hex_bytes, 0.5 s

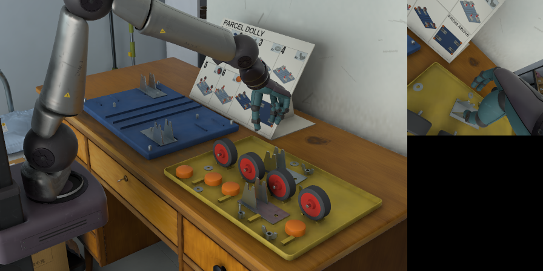R 161 530 1153, 2 100 -3, 74 1 67, 50, tips 15 14 124, 24 79 125, 7 79 125, -10 40 66, -22 40 59. Base. Camera 661, 0 44 90, 100 0 0

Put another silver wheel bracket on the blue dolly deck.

6FE807A0480A8327E6798800800800800800800800800800800800800800800800800800800
